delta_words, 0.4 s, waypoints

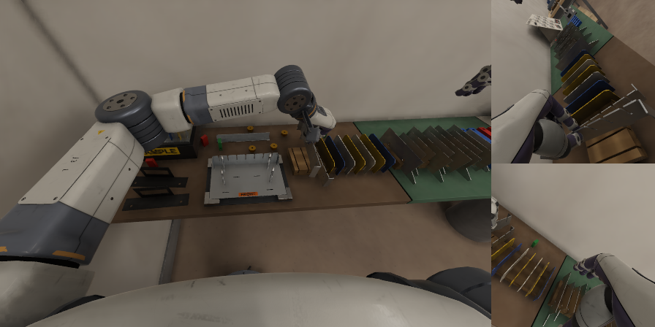R 477 177 284, 0 100 0, -6 0 100, 96, tips 15 -12 123, 21 106 124, 4 106 125, -13 107 122, -28 104 102. L 206 356 377, 4 97 22, -98 8 -18, 0, tips 15 -40 124, 17 -51 126, 7 -44 69, -10 -40 61, -21 -40 55. Base. Head -4 52. Camera 476, 0 78 62, 100 0 0

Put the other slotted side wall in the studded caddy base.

R right 0 tipaway 0 L left 40 up 60 near 25 cw 18t501488496i502514494m500500496r500499496l500499497
